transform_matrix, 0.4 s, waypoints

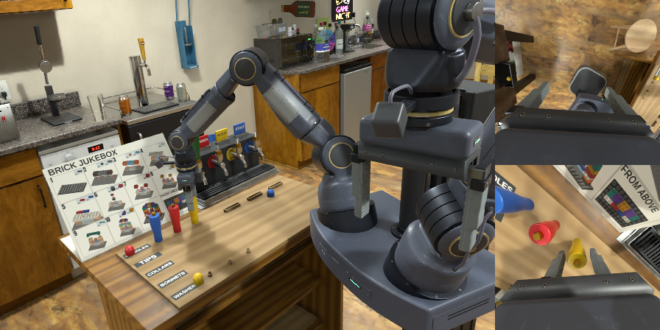R 425 -480 85, 0 0 -100, -40 -92 0, 48. L 331 370 429, 0 0 -100, 42 -91 0, 110. Base. Camera 631 677 674, -31 -87 -38, -93 36 -8
right matrix: 0.916 -0.402 -0.003 0.425 -0.402 -0.916 -0.002 -0.480 -0.002 0.003 -1.000 0.085; gripper: 0.048
left matrix: 0.906 0.424 -0.003 0.331 0.424 -0.906 -0.003 0.370 -0.004 0.002 -1.000 0.429; gripper: 0.110
base: 0.000 0.000 0.000

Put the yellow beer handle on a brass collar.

right matrix: 0.916 -0.402 -0.001 0.425 -0.402 -0.916 0.006 -0.480 -0.003 -0.005 -1.000 0.086; gripper: 0.021
